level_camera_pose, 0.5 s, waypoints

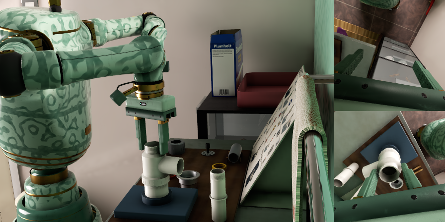R -53 349 988, 0 100 0, -80 0 61, 52. L -54 360 1588, 0 100 0, 14 0 99, 110. Base. Camera 514, -2 26 97, 100 6 0
R487587497500600500420500561052 L486590647500600500514500599110 B500500500

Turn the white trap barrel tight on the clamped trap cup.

R487587497500600500416500555031
